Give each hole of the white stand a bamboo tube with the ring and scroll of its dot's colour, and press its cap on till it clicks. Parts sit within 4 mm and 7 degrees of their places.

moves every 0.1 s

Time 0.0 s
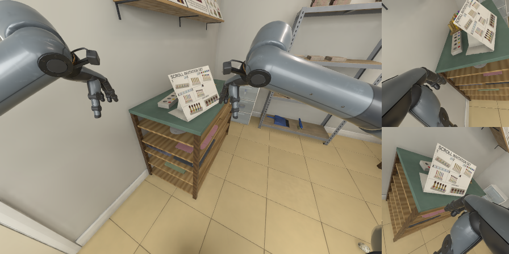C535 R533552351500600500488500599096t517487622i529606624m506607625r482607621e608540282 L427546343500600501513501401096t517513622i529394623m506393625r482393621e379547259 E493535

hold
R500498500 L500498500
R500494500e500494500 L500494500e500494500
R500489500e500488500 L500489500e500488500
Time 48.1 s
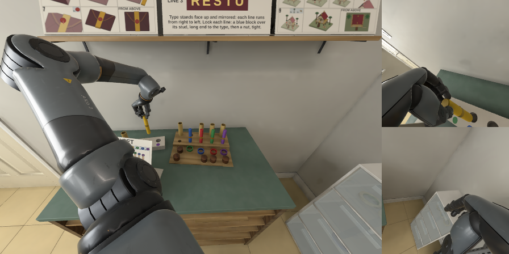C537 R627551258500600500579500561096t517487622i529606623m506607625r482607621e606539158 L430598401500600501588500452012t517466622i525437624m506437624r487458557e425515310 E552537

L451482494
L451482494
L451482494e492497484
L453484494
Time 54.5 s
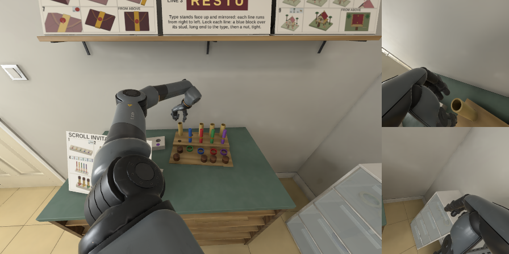C537 R627551258500600500579500561096t517487622i529606623m506607625r482607621e605539158 L481618422500600501588500452038t517480624i526426625m506426624r487459566e449551341 E552537

L500513508
L500518507
L499520504
L500517502
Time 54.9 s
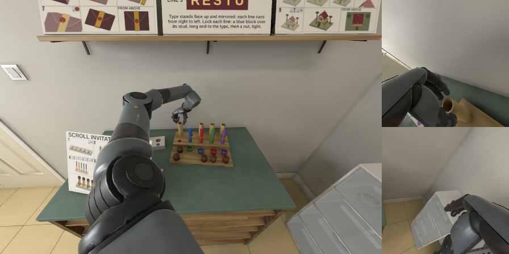C537 R627551258500600500579500561096t517487622i529606623m506607625r482607621e605539158 L481626425500600500588500452038t517480624i526426625m506426624r487459566e453553342 E552537

L500512500t500496500i500504500m500502500
L500507499t500491500i499510500m500508500
L500504500t499489500i499509500m500512500
Lt500495499i499507499m500507500
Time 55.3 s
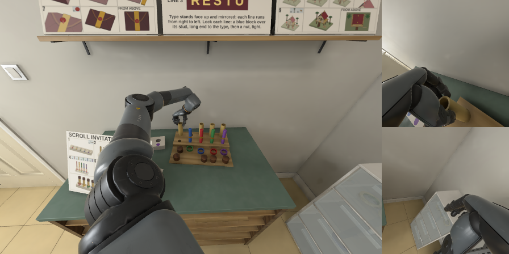C537 R627551258500600500579500561096t517487622i529606623m506607625r482607621e606539159 L482629425500600501588500452025t517475624i525433625m506432625r487459566e454555342 E552537

Lt500494498m500501499
Lt502481494i499510497m500506497r500500498
Lt504469488i499514495m500512494r500500497
L500498500t504466487i499517494m500515494
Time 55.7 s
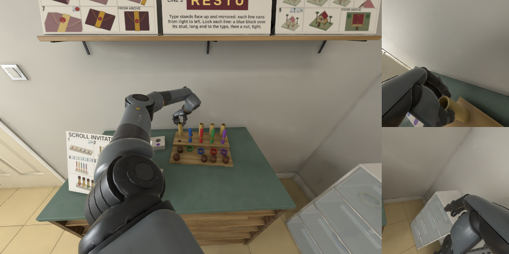C537 R627551258500600500579500561096t517487622i529606623m506607625r482607621e606539158 L482629425500600500588500452023t517472623i525434625m506432624r487459564e454555342 E552537

L500488499i499518494m500516493r500500497
L497477499r500500497
L485472495
L471472491t505468487r500500497
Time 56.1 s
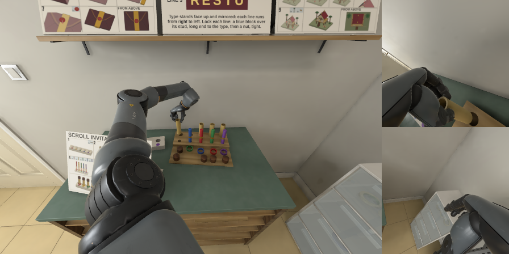C537 R627551258500600500579500561096t517487622i529606623m506607625r482607621e605539158 L477619423500600501588501452020t516471623i525438624m506432624r487459561e449551341 E552537

L460476488t505470488i499513496
L454479487
L452481486t504471489i499512496m500516494r500499498
L453481486t504472490m500515494
